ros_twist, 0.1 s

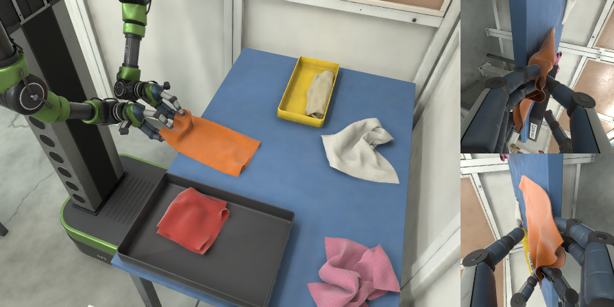R 330 -15 41, 95 5 -31, -31 0 -95, 35, tips 0 -26 146, 12 26 147, -12 26 147. L 331 73 37, 94 -17 -31, 31 0 95, 0, tips 0 8 146, 12 -5 148, -12 -5 147. Base. Camera 836 -715 892, -25 61 -75, 93 38 0

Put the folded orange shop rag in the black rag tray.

right_twist: {linear: {x: -0.001, y: -0.004, z: -0.012}, angular: {x: 0.00, y: 0.00, z: 0.00}}
right_gripper: {position: 0.025}
right_thumb: {thumb_x: 0.000, thumb_y: 0.020, thumb_z: 0.000}
right_index: {index_x: 0.000, index_y: -0.015, index_z: 0.000}
right_middle: {middle_x: 0.000, middle_y: -0.014, middle_z: 0.000}
left_twist: {linear: {x: 0.000, y: 0.000, z: 0.000}, angular: {x: 0.00, y: 0.00, z: 0.00}}
left_gripper: {position: 0.000}
left_thumb: {thumb_x: 0.000, thumb_y: 0.000, thumb_z: 0.000}
left_index: {index_x: 0.000, index_y: 0.000, index_z: 0.000}
left_middle: {middle_x: 0.000, middle_y: 0.000, middle_z: 0.000}
cmd_vel: {linear: {x: 0.000, y: 0.000}, angular: {z: 0.00}}
